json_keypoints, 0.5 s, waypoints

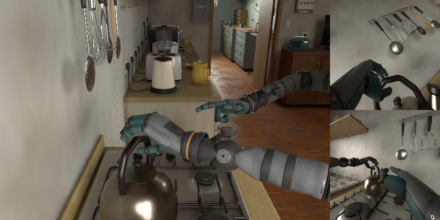R 371 266 198, -28 77 -57, 53 62 58, 41, tips 51 86 77, 26 139 103, 4 146 110, -9 38 58, -20 38 55. L 404 579 254, 78 24 -57, -55 -17 -82, 31, tips 15 -22 124, 21 -69 126, 5 -66 124, -14 -68 122, -28 -69 110. Camera -89 971 561, 67 -66 -35, -70 -71 0
{"right": {"points": [404.0, 173.2, 266.6, 354.5, 247.1, 180.4, 387.1, 285.0, 215.9], "thumb": [50.9, 85.9, 76.9], "index": [25.8, 138.7, 102.8], "middle": [4.3, 145.6, 109.7], "ring": [-9.4, 37.9, 58.3], "little": [-20.1, 38.4, 54.7]}, "left": {"points": [309.6, 550.3, 323.1, 389.7, 574.9, 233.5, 417.5, 583.5, 275.2], "thumb": [15.1, -22.1, 124.0], "index": [21.3, -69.2, 125.6], "middle": [4.7, -66.5, 124.5], "ring": [-13.6, -67.5, 122.4], "little": [-27.6, -69.4, 109.7]}}

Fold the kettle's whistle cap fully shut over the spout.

{"right": {"points": [403.4, 172.7, 267.0, 354.0, 246.6, 180.9, 386.5, 284.3, 216.2], "thumb": [50.9, 86.9, 77.0], "index": [25.8, 139.0, 102.3], "middle": [4.4, 145.5, 109.8], "ring": [-10.3, 37.5, 59.0], "little": [-19.8, 38.6, 54.6]}, "left": {"points": [232.9, 526.2, 362.5, 300.6, 546.9, 254.3, 353.3, 563.2, 333.4], "thumb": [15.0, -0.7, 124.4], "index": [21.0, -91.8, 125.5], "middle": [4.1, -91.5, 125.1], "ring": [-12.2, -92.3, 121.8], "little": [-27.9, -93.2, 107.9]}}
